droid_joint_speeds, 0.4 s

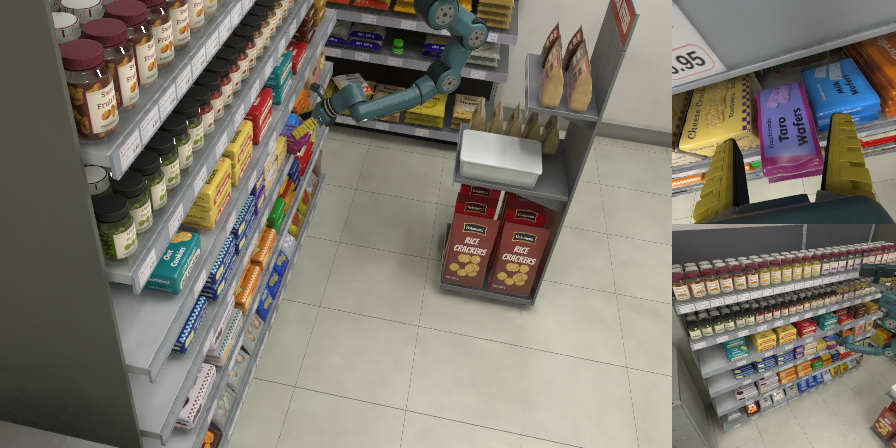R joints -32 -56 65 69 -39 -40 53, 388 75 797, 77 0 -64, 0 -100 1, 92. Torso joints 281. Base. Camera -58 1978 2039, 11 -75 -65, -98 -20 6

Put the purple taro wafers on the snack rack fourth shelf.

[0.06, 0.25, -0.20, -0.21, -0.08, 0.14, 0.11, 0.00, 0.000, 0.000, 0.000, 0.000]
